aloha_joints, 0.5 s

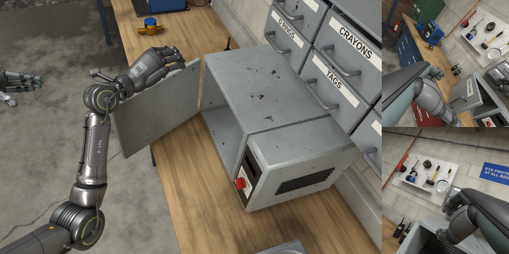R joints 48 11 89 -28 -56 41, 912 -289 1306, 78 -16 -61, 54 -33 78, 48, tips 18 23 148, 25 88 149, 5 89 149, -15 90 145, -33 92 130. L joints 23 14 118 40 -66 75, 681 120 1203, 27 -93 -24, -94 -30 13, 114, tips 18 13 147, 25 -124 148, 5 -124 149, -15 -125 145, -33 -123 122. Torso joints 881. Camera 327 -653 1867, 57 27 -78, 46 -89 3
[0.405, 0.238, 2.057, 0.705, -1.154, 1.303, 1.00, 0.018, 0.013, 0.147, 0.025, -0.124, 0.148, 0.005, -0.124, 0.149, -0.015, -0.125, 0.145, -0.033, -0.123, 0.122, 0.836, 0.198, 1.554, -0.488, -0.970, 0.720, 0.42, 0.018, 0.023, 0.148, 0.025, 0.088, 0.149, 0.005, 0.089, 0.149, -0.015, 0.090, 0.145, -0.033, 0.092, 0.130, 0.881]

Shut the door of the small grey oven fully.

[0.405, 0.239, 2.057, 0.706, -1.155, 1.303, 1.00, 0.018, 0.013, 0.147, 0.025, -0.124, 0.148, 0.005, -0.124, 0.149, -0.015, -0.125, 0.145, -0.033, -0.123, 0.122, 1.033, -0.043, 0.990, -0.960, -0.909, 0.608, 0.42, 0.018, 0.023, 0.148, 0.025, 0.088, 0.149, 0.005, 0.089, 0.149, -0.015, 0.089, 0.145, -0.033, 0.092, 0.130, 0.881]
